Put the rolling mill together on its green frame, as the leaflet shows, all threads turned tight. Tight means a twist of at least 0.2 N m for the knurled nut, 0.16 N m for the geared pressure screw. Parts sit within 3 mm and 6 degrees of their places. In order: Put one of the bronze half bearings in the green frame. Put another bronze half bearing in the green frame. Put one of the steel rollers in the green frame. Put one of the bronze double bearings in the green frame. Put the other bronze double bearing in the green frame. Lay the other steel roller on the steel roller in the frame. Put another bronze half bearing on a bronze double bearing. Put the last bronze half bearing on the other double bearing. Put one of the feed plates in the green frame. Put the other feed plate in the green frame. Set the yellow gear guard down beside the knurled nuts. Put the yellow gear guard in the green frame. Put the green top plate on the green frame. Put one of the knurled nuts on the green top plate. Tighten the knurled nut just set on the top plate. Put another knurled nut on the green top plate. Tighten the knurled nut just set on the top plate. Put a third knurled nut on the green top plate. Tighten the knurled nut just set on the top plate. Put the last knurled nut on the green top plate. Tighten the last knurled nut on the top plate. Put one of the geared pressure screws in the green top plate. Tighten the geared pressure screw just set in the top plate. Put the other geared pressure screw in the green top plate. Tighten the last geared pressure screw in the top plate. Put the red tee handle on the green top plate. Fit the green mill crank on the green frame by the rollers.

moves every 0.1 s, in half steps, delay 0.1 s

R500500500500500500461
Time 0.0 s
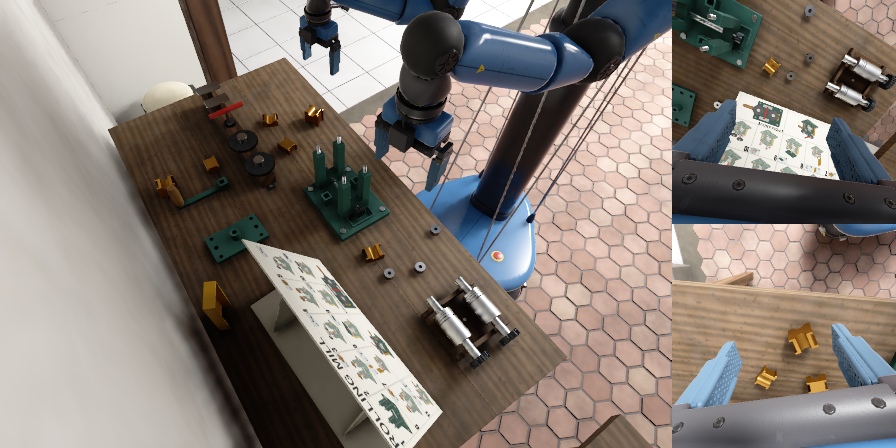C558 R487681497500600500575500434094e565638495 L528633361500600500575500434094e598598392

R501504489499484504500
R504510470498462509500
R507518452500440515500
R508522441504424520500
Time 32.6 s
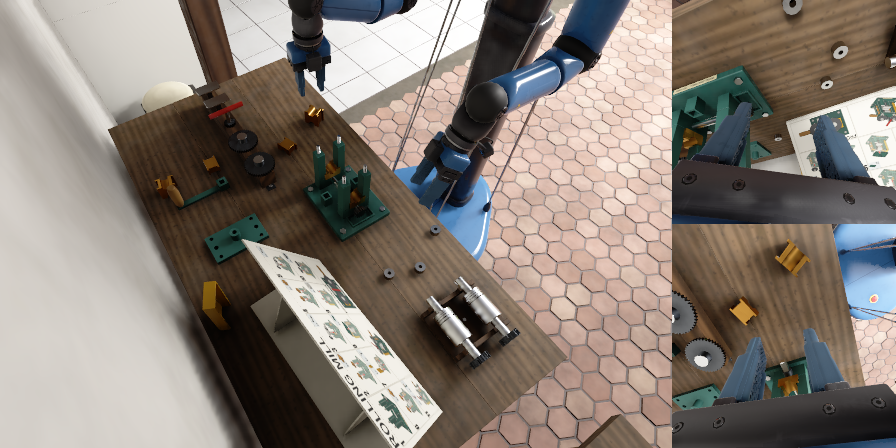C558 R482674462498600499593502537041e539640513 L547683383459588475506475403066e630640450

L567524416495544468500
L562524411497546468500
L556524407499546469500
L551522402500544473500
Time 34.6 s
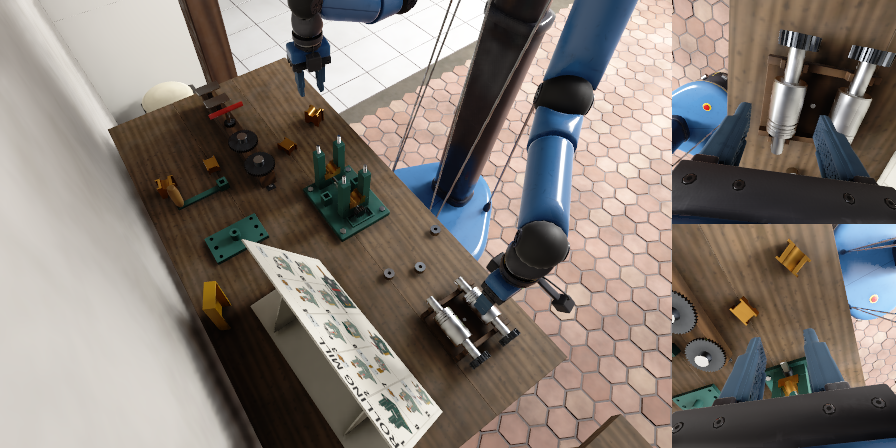C558 R482674462498600499593502537041e539640513 L579698328500600500416500445066e606631402

L498548499
L500542500
L500536500500500500460
L500522500500500500460
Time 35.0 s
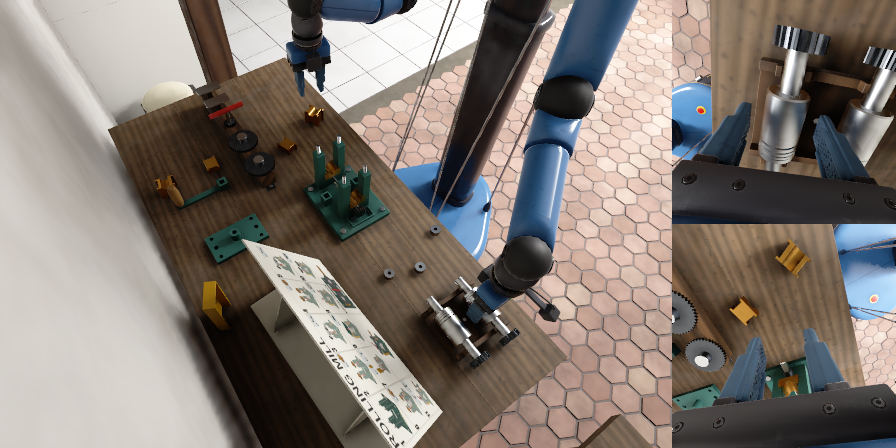C558 R481674462498600499593502537041e539640513 L578710328500600500417500445066e605629400

L500508500498500501460
L500502500
L501500502500500500460
L500498500500500500460
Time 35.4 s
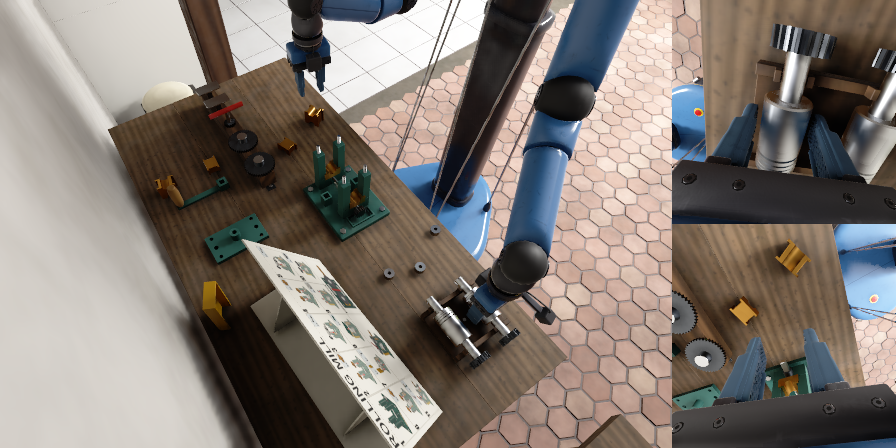C558 R481674462498600499593502537041e539640513 L578713328500600499417500445046e604629399

L500498500500500500490
L500498500500500500490
L500498500500500500490
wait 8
L500496500
hold
hold
L500474500
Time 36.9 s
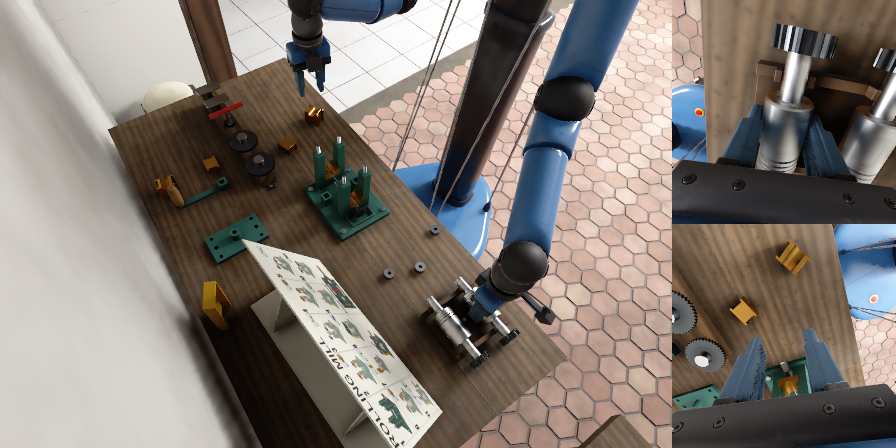C558 R481674462498600499593502537041e539640513 L578713328500600500417500445043e604629399

L500450500
L498428501
L492416509
L468424534
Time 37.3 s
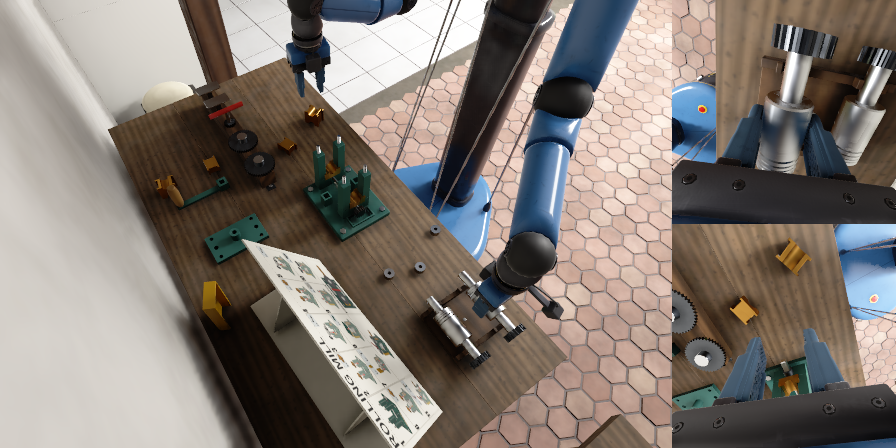C558 R481674461498600499593502537041e539640513 L578703328500600500417500445043e605630402

L442440560
L428452575
L424452576
L427454577
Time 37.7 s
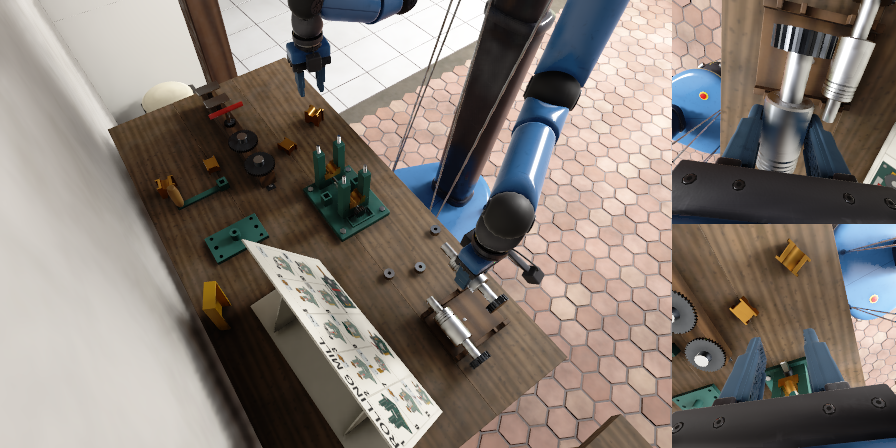C558 R481674462498600499593502537041e539640513 L565692341500600500417500445043e604634410

L428454577
L430454574
L428454577
L427454577
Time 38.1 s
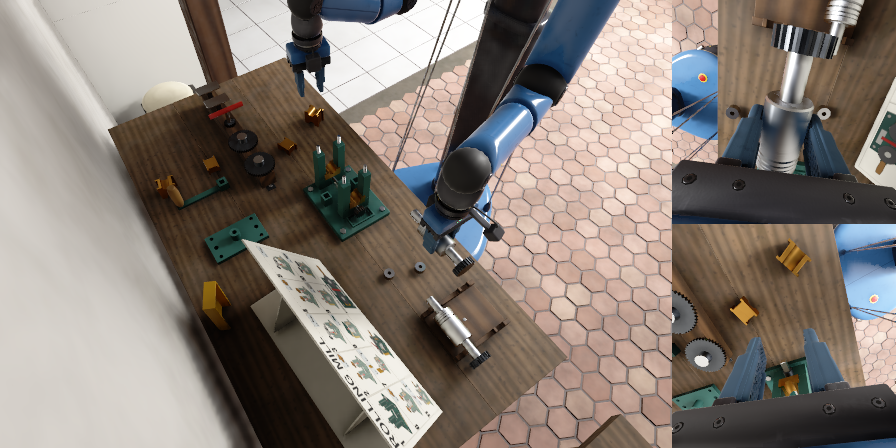C558 R481674462498600499593502537041e539640513 L549684357500600500417500445043e601635417

L427452577
L426452575
L426454575
L427454577
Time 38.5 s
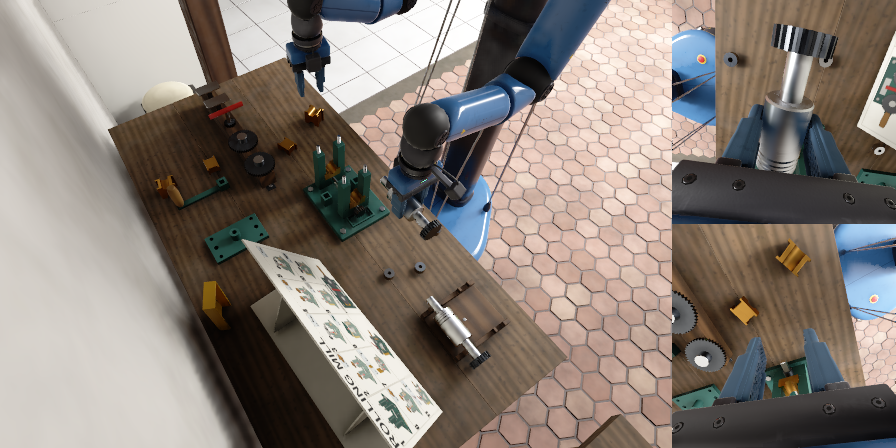C558 R481674462498600499593502537041e539640513 L533675373501600500417500445043e596635421

L427452577
L426452575499502504500
L427454577
L427456577499500504500
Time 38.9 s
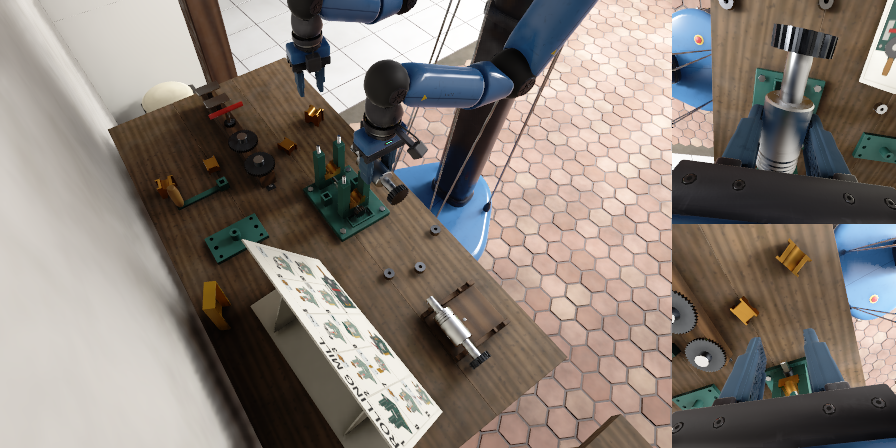C558 R481674462498600499593502537041e539640513 L517667390499600499416499445043e587633424

L428466575
L443506562500500500500
L461546545501500498500
L481558522501500498500
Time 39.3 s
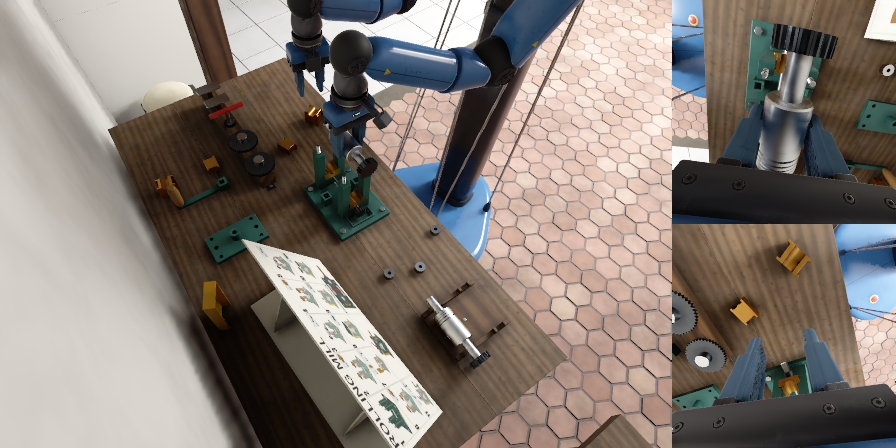C558 R481674462498600499593502537041e539640513 L503667405499600499416499445043e578629428

L495544506
L502520499
L502500499500500500500
hold
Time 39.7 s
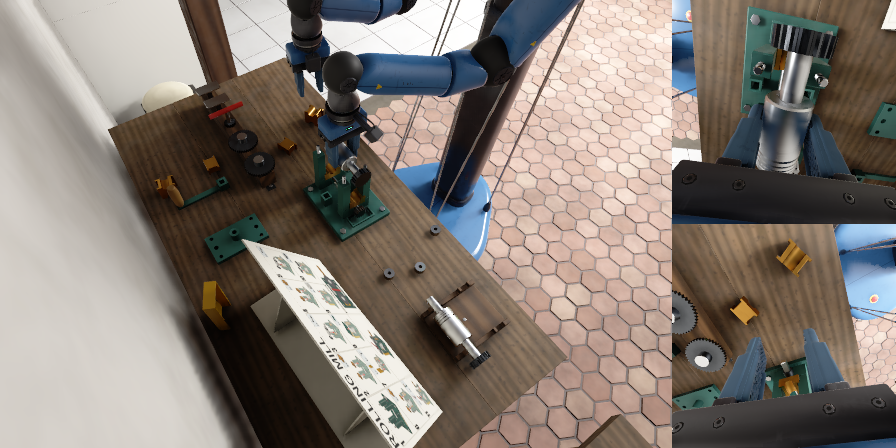C558 R481674462498600499593502537041e539640513 L502677406500600500416500445043e578629429

L501490502
hold
hold
L503508503501500502500
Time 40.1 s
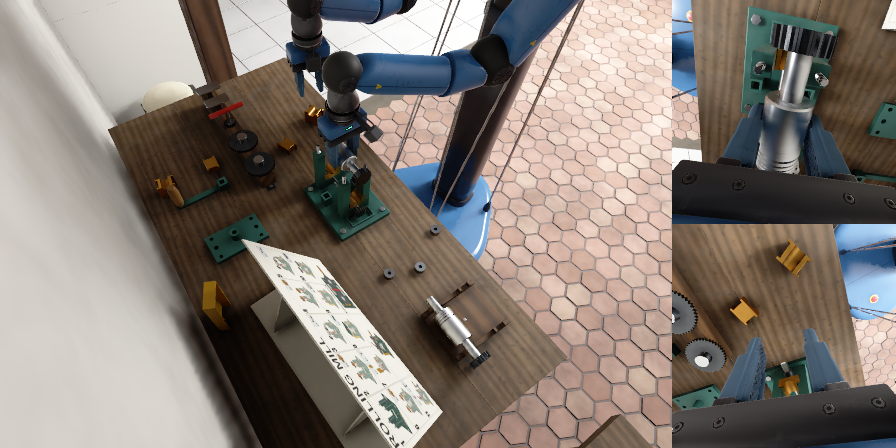C558 R481674462498600499593502537041e539640513 L501677406500600500416500445043e578629429

L506526505502500501500
L506540505
L501542502
L501544502
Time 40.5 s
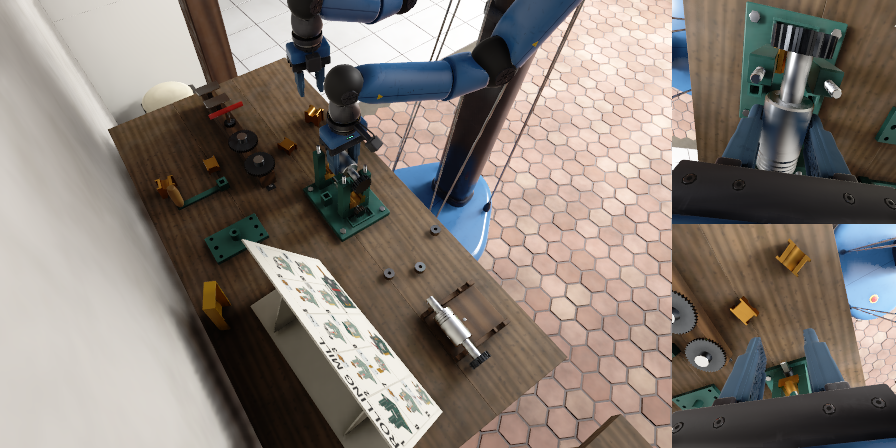C558 R481674462498600499593502537041e539640513 L502685407500600501416500445043e579630429

L501542502
L501534502
L500524500
L502508499
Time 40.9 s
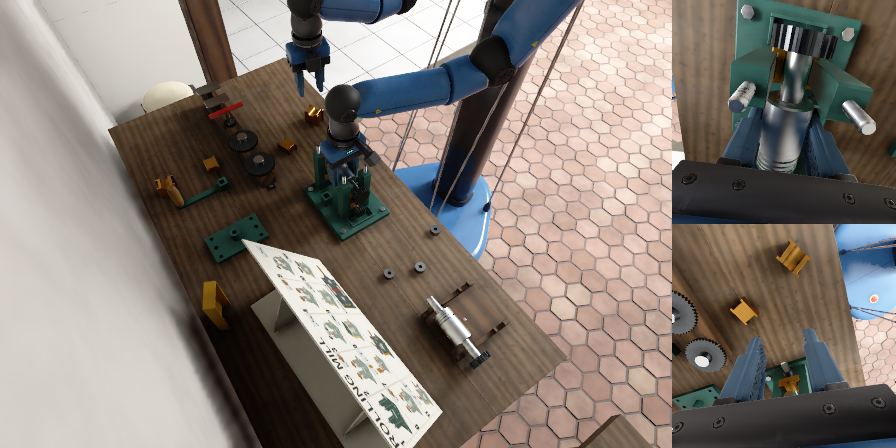C558 R481674462498600499593502537041e539640513 L502695407500600501416500445043e579630429

L502496501
hold
hold
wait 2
L500494500
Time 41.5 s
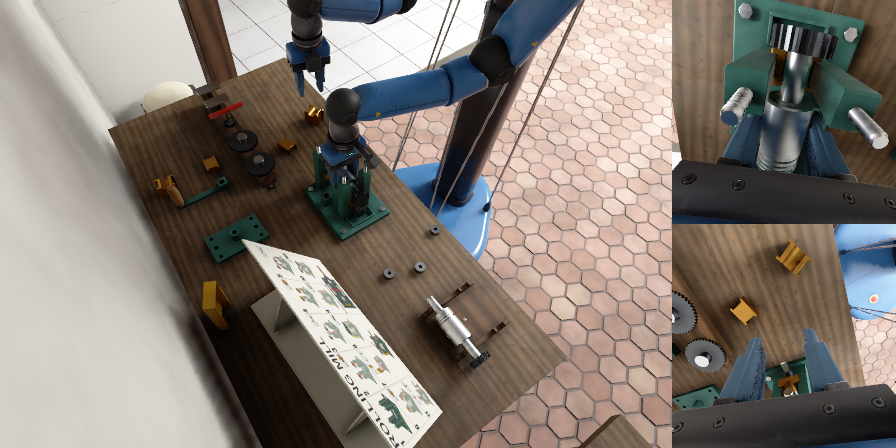C558 R481674462498600499593502537041e539640513 L502697407500600501416500445043e579630429

L500498500
L502500501
L502502501
L501502502
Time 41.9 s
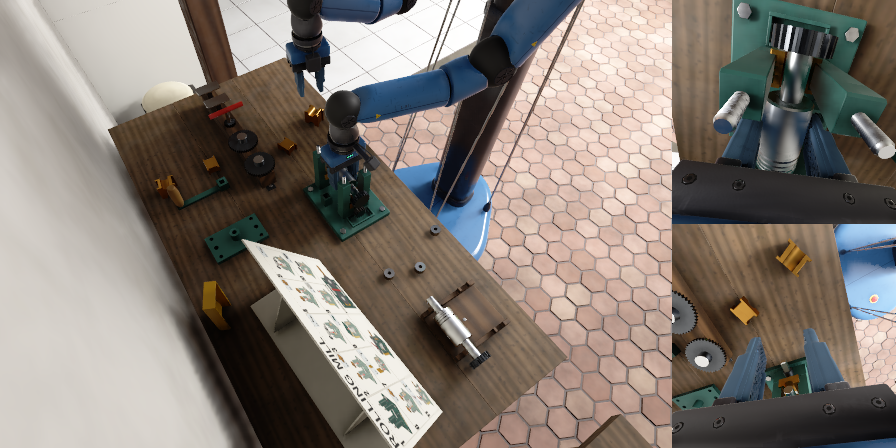C558 R481674462498600499593502537041e539640513 L502699407500600501416500445043e578630429

L500500500
L500500500
L501502502
L502502501
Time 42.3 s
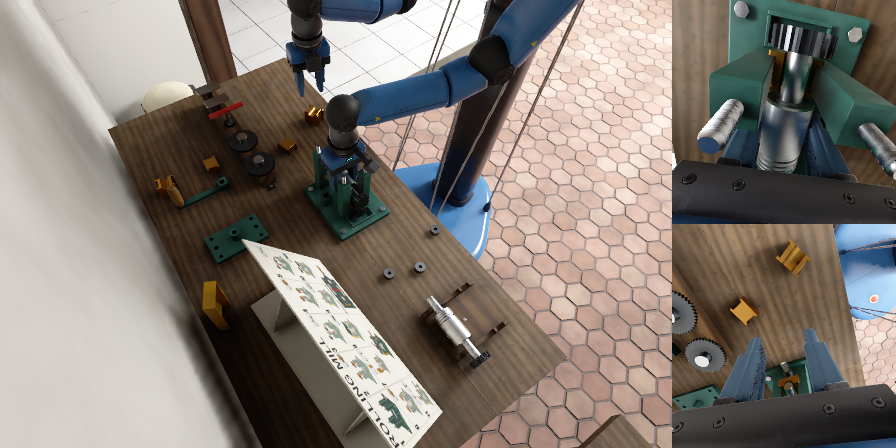C558 R481674462498600499593502537041e539640513 L502701407500600501416500445043e578629429

L502502501
L501502502
L501502502
L502490501
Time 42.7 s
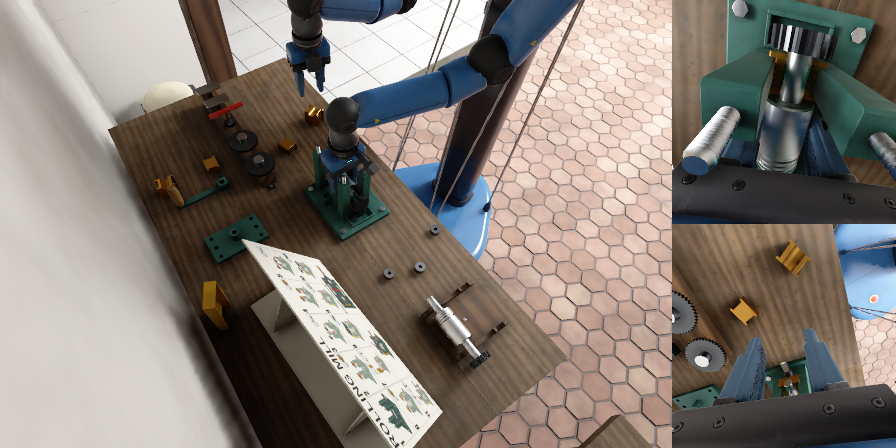C558 R481674462498600499593502537041e539640513 L502703407500600500417500445043e577629429

hold
L500492500
hold
hold
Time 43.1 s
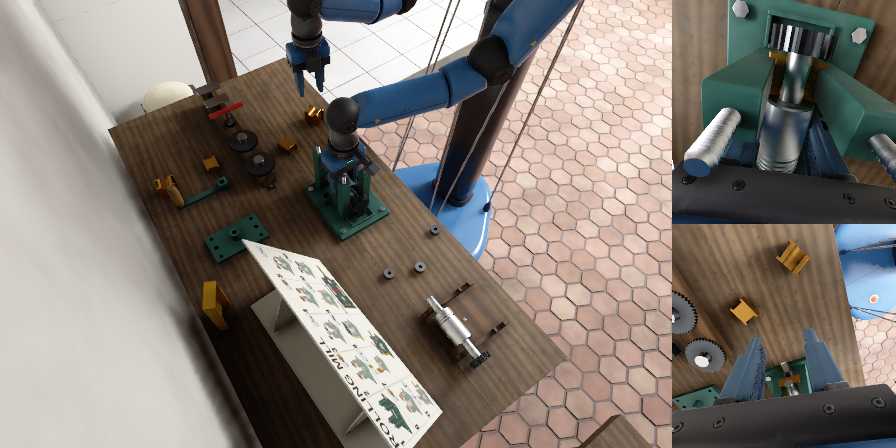C558 R481674462498600499593502537041e539640513 L502703407500600501417500445043e578629429

hold
L500498500501502502510
hold
L500498500500500500500
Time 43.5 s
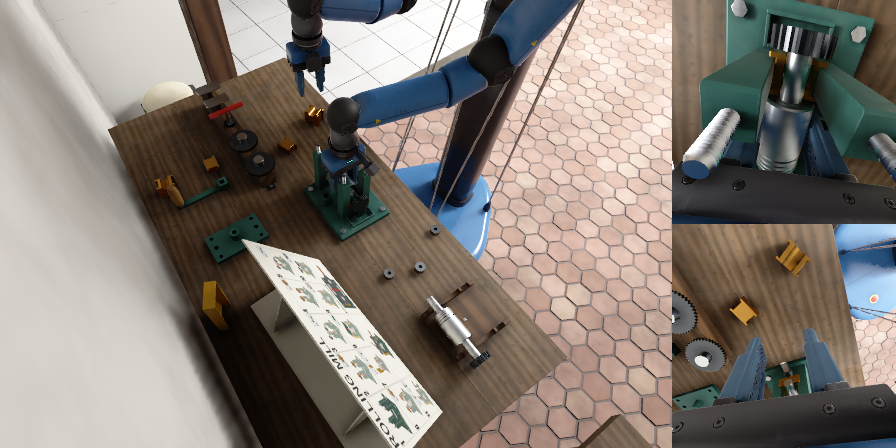C558 R481674462498600499593502537041e539640513 L502703407499600501416500446044e578629429

hold
R501504502500510500514 L504492501
R498510509500532500500 L504462501
R499518517499556498500 L502434501
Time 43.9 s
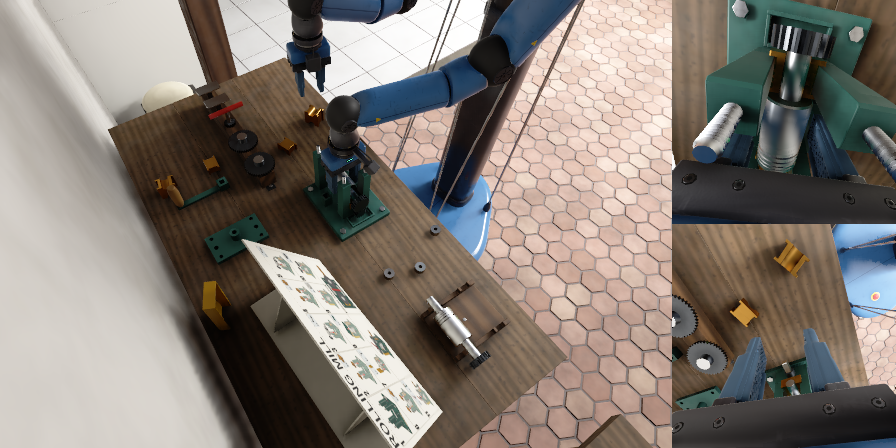C558 R481674462498600499595502531041e539640514 L502700407499600501416500445053e578629429

R500524523499576498500 L501414502
R501526525499586498500 L502402501
R499528525499590498500 L505394496
R498530523500590500500 L516404483500494500500
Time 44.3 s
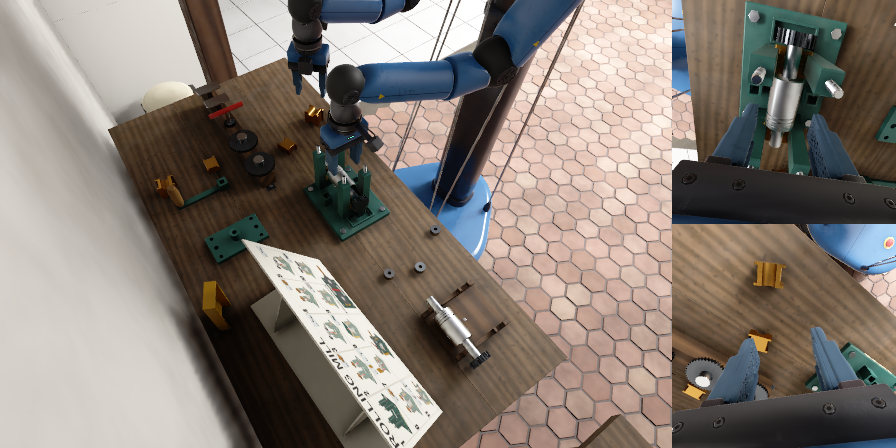C558 R481680467499600499596501473055e541640516 L502681407499600501416499445053e579630429

R496528524500590500500 L540430459499484498500
R499528525500590500500 L563460438501476498500
R501528525499590498500 L577490426501472498500
R500528523499590498500 L579510421499470498500
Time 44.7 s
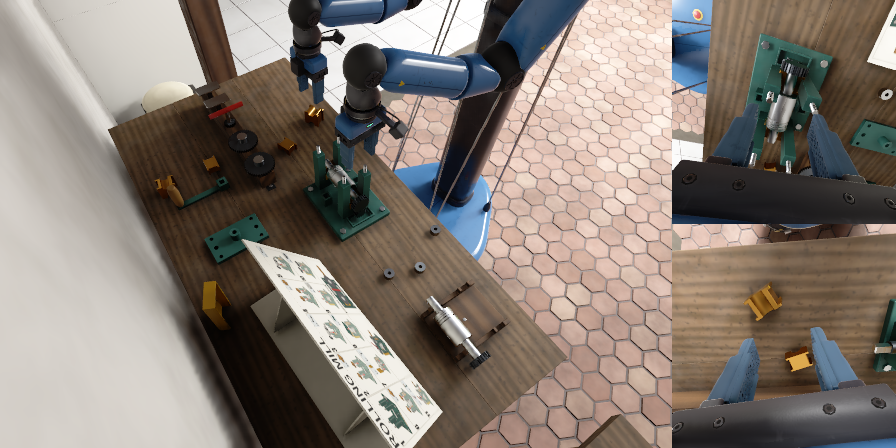C558 R481687473499600500557500418055e545641519 L512667397499600501424500435053e582631427

R499528525500590500500 L581518420499470498500
R499528525500590500500 L577518422500470500500
R498528523500586500500 L574516425498470501500
R498526521500578500500 L568514433498474499500
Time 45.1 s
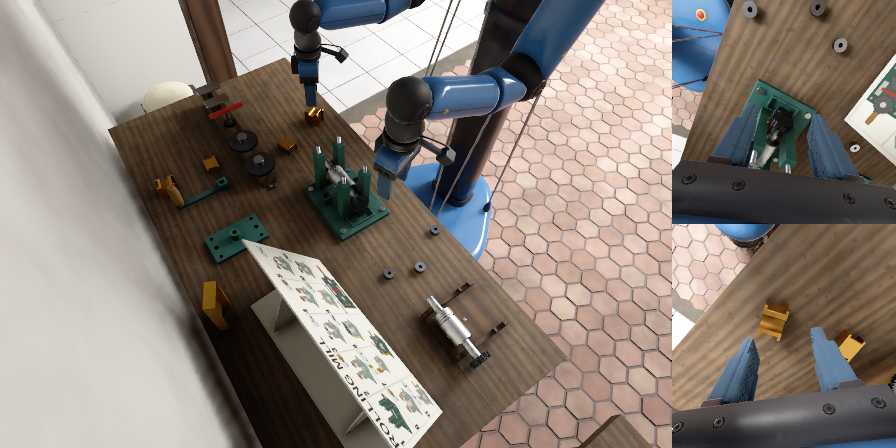C558 R480693478500600500492500400055e547641521 L530671379499600501441500419053e592634423

R499520517500560500500 L553512447499480498500
R499512511500540500500 L536508465499486498500
R499504504500520500500 L516504483
hold
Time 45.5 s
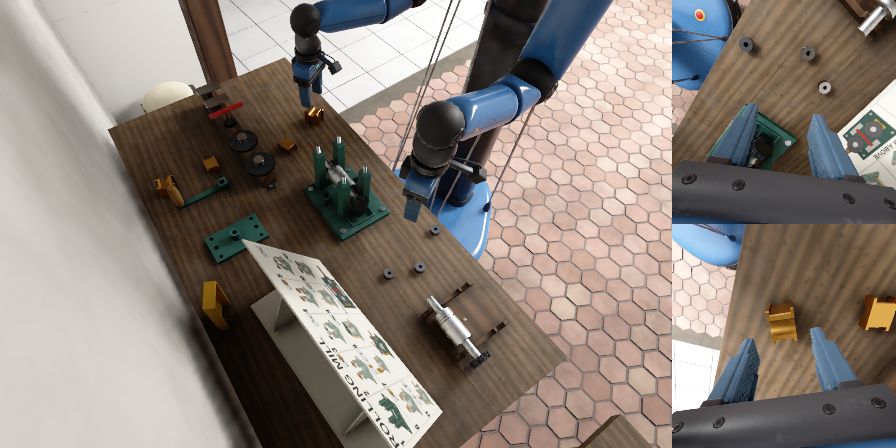C558 R480697481500600500454500411055e549641522 L540673369499600500453500412053e597636421

hold
hold
hold
R502520501
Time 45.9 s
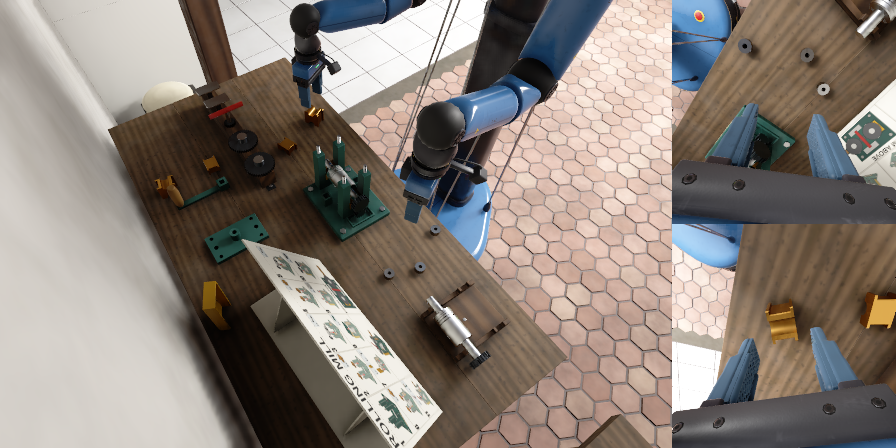C558 R480697481500600500453500412055e549641522 L540674369500600500453500412053e598636421

R504540501
R504548501
R502546501502498499500
R501538502
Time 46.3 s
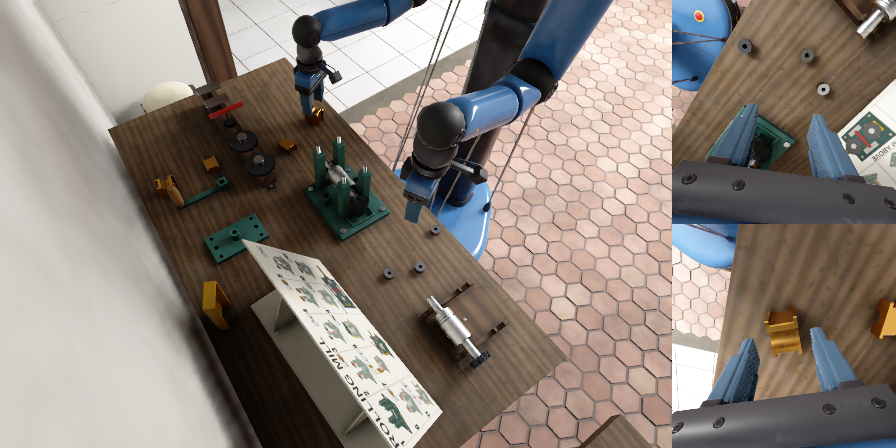C558 R481706481500600500453500412055e549641522 L540674369500600500453500412053e597636421

R500528500500500500460
R500518500498500501460
R500508500498500501460
R500502500500500500460
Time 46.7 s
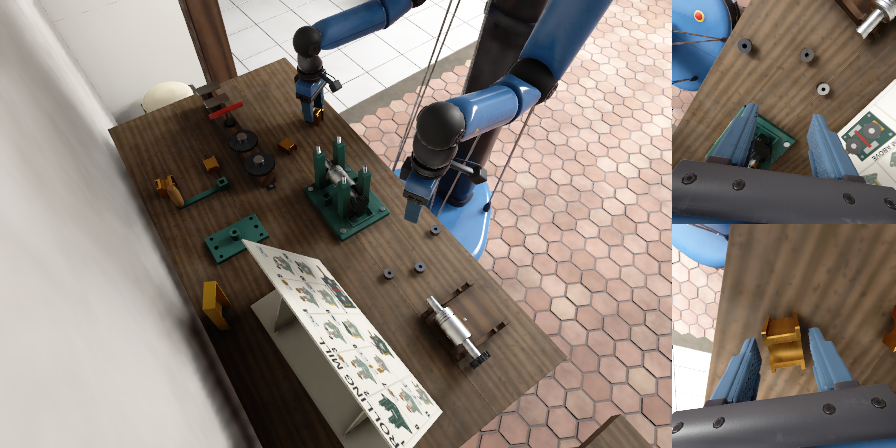C558 R481711481500600500454500411044e548641522 L540674369500600500452500412053e597636421

R500500500500500500464
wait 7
R500502500
hold
hold
R501470498
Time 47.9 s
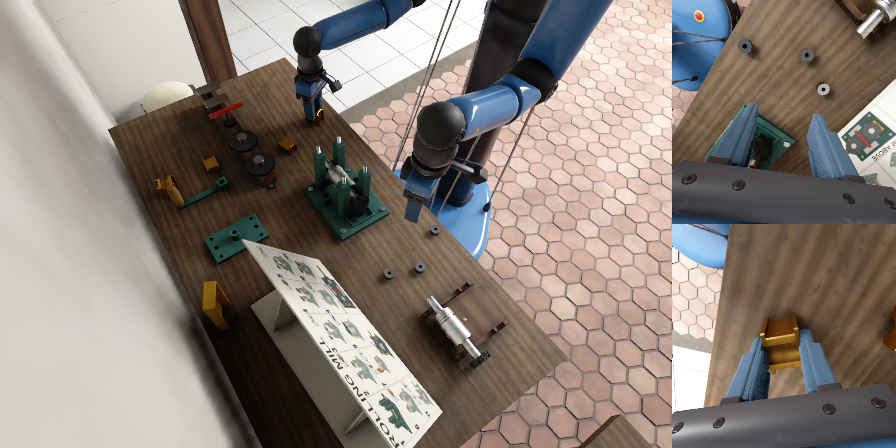C558 R481711481500600500454500411033e548641522 L540673369500600500452500412053e597635421

R503440489500494500500
R508428456500478500500
R516430425500464500500 L502498501
R518432410500456500500
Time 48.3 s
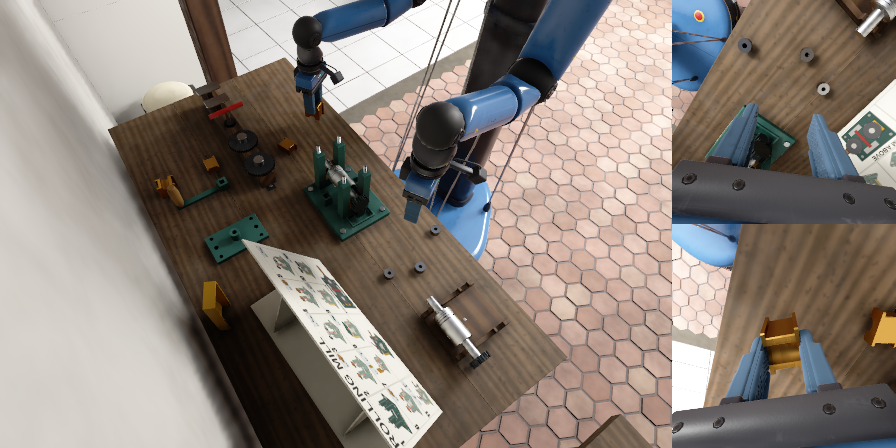C558 R482702477500600500461500408033e548641522 L540674369500600500452500412053e597636421

R519436407500454500500
R519436407500454500500
R519436407499454498500
R519436407498454499500
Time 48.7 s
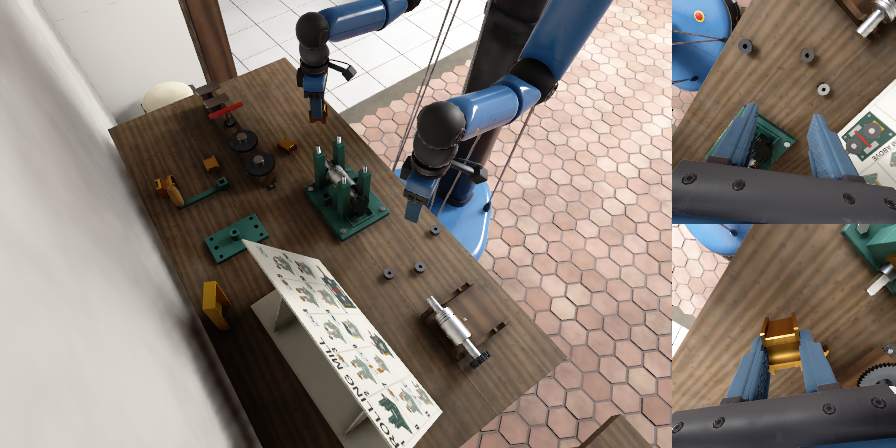C558 R486688458500600501493501400033e541640514 L540673369500600500453500412053e598636421

R519438407498454501500
R519438407498454501500
R520438409498456501500
R520452411500456500500
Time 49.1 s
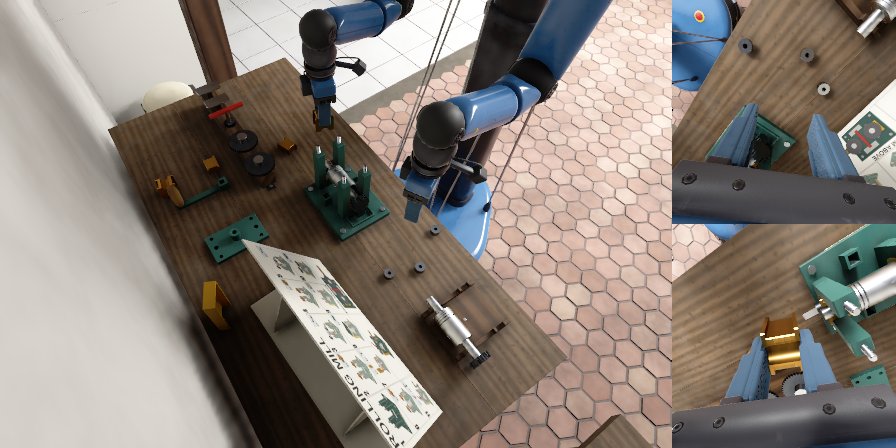C558 R490675437500600500528500404033e534637501 L540673369500600500452500412053e598636421

R517470416499458498500
R511504445499472498500
R509526460491490498500
R512528469
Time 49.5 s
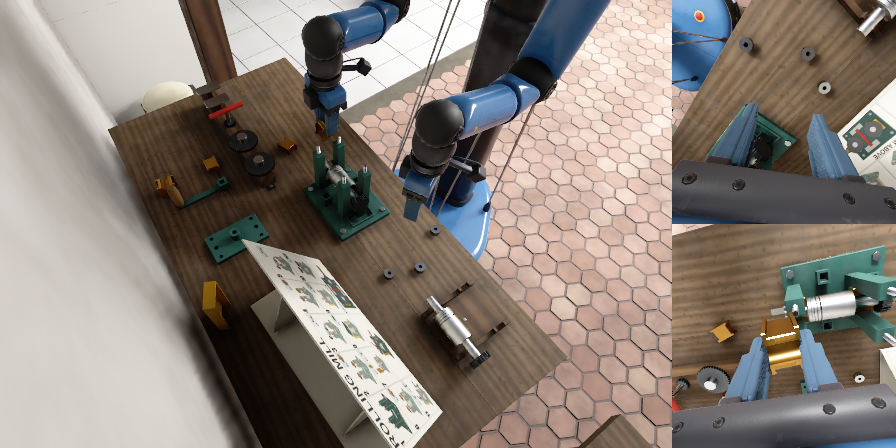C558 R492669424499600506555505417034e530632487 L539673370500600500452499412053e597636421

R517516479
R505500494498502501500
hold
hold
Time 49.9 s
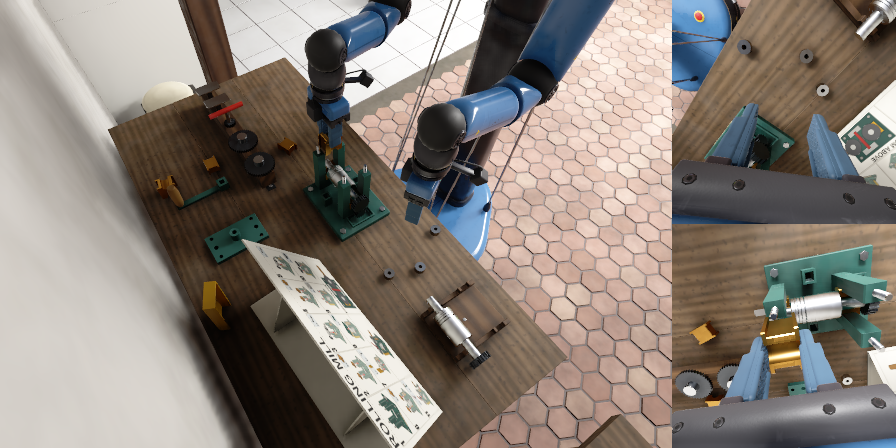C558 R494673419500600501556501417033e530633488 L541674368500600500453500412053e598636421

R495500510
R491504507498502499500 L499498502
R494506502
R499506498
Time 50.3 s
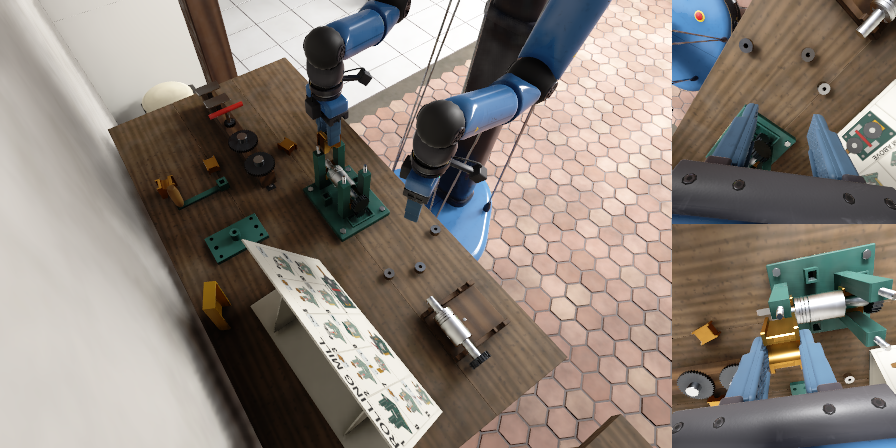C558 R493674421501600499555499416033e530633489 L540673370500600500452500412053e598636421

R502506499
R502496499
hold
hold
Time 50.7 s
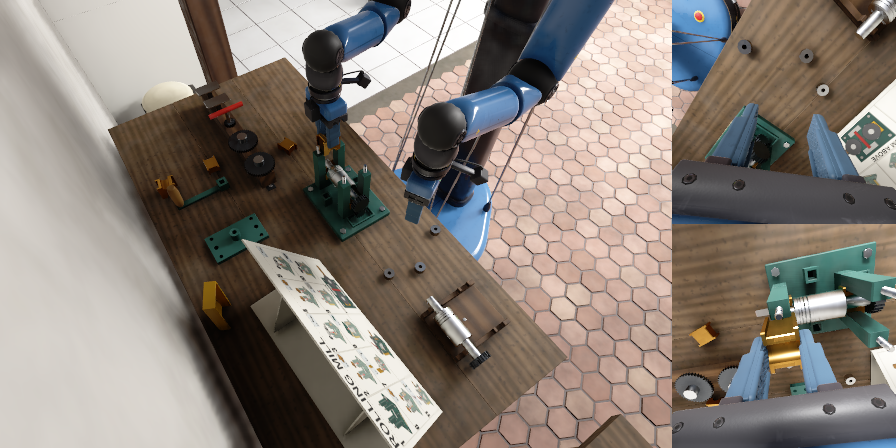C558 R493675420501600500555499416033e530633489 L540674369500600500453500412053e598636421

hold
hold
hold
R503490497501500502500
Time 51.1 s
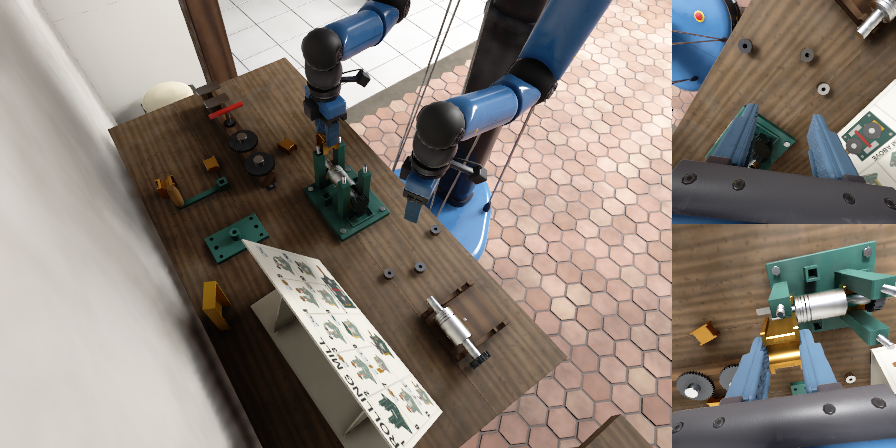C558 R493674420501600499555499416033e530633489 L540673369500600500452500412053e598636421

R505486496502500501500
R503488497
hold
hold
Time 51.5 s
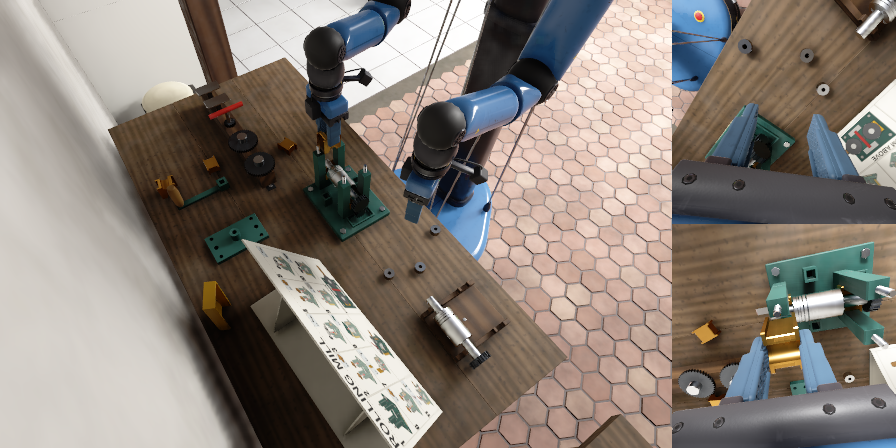C558 R493673420500600501554501416033e530632488 L540673369500600500453500412053e598636421

hold
hold
hold
R501496502
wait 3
R502498501
R501504502
R501508502
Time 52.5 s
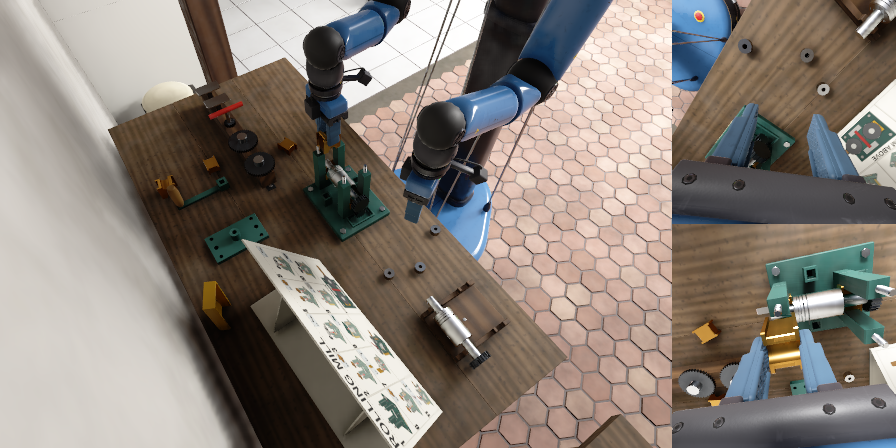C558 R493673420500600501554500416033e530632488 L540673369500600500453500412053e598636421

R501508502
R500506500
R500506500
R500506500
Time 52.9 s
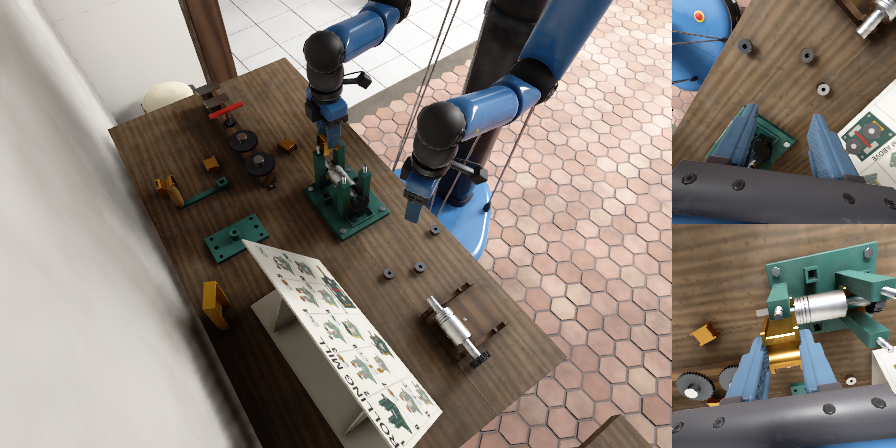C558 R493675420500600501555500416033e530633489 L540673369500600500453500412053e598636421

hold
hold
hold
R501524502
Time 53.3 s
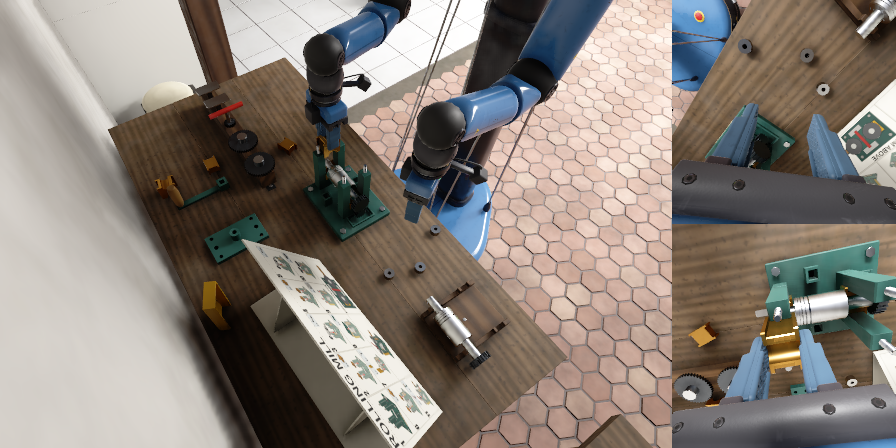C558 R493676420500600501555500416033e530633489 L540673369500600500453500412053e598636421

R501550502
R501558502
R500554500498500501500
R500542500
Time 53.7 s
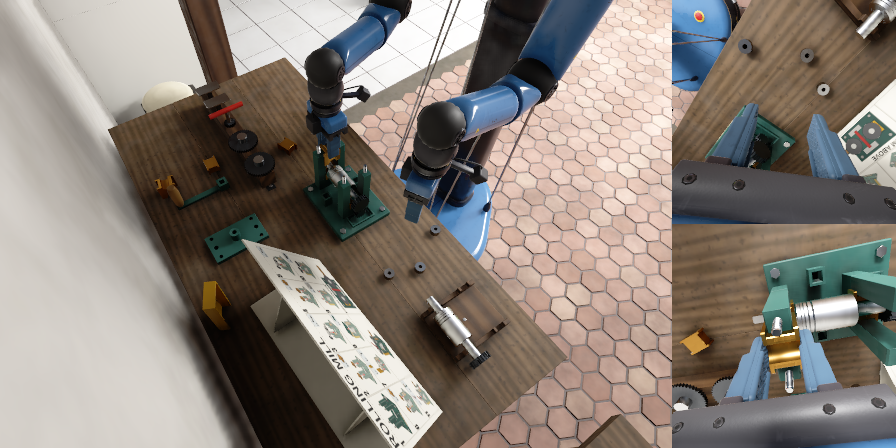C558 R493686420500600501555500416033e531633490 L540673369500600500453500412053e598636421

R501528502
R502510501
R500500500
hold
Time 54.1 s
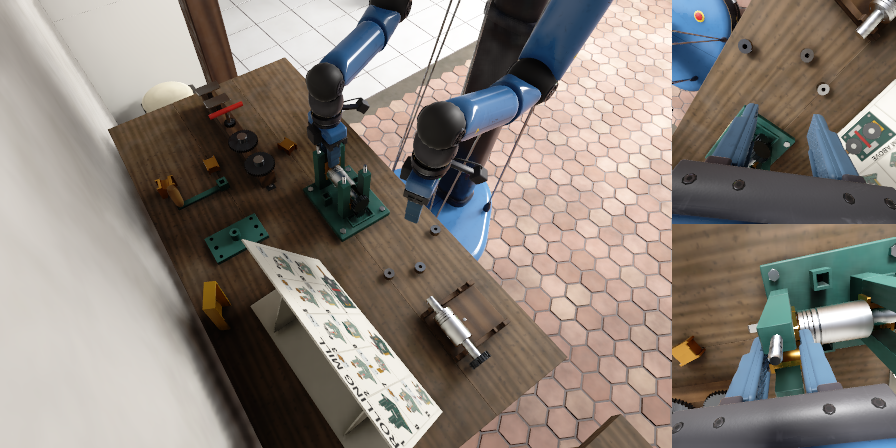C558 R493692420500600500555500416033e531634490 L540673369500600500452500412053e598636421

hold
R500498500
hold
hold
